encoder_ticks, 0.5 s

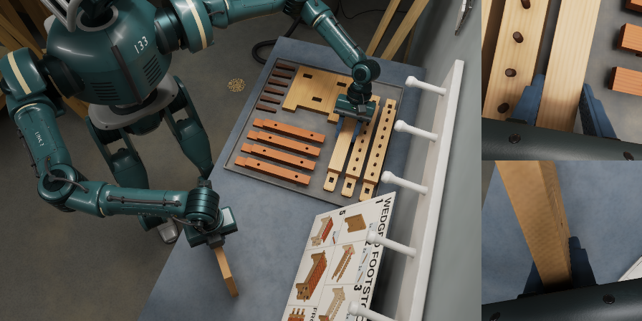R joints 87 4 -86 57 86 -92 -116, 554 2 960, 0 1 -100, 18 98 1, 18. L joints 32 83 -48 79 112 -62 -67, 426 511 858, 26 -35 -90, -79 -62 2, 40. Torso joints 399. Base. Camera 888 -50 1863, -47 20 -86, 50 87 -7
3039,2090,1075,2701,3022,1004,725,18,2407,2987,1503,2946,3319,1345,1283,40,399,0,0,2048

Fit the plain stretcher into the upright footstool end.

3050,2092,1093,2692,3022,982,914,0,2425,3037,1525,3018,3328,1320,1337,30,399,0,0,2048
